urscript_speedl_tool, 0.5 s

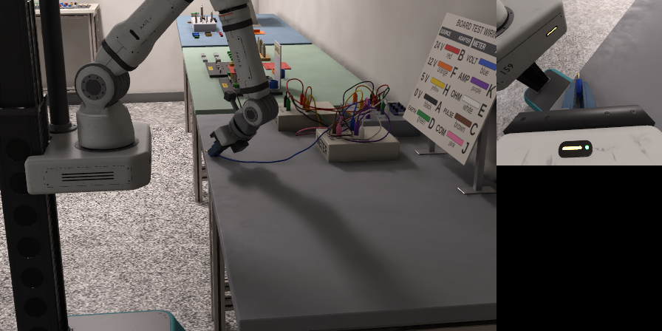R -91 575 1835, -53 64 55, 71 -1 70, 12. Base. Camera 590, 0 32 95, 100 1 0

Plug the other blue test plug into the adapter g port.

speedl(in_tool([0.097, 0.003, -0.085, 0.01, -0.18, -0.09]), a=5)
rq_move(254)
set_base([0.000, 0.000, 0.000])
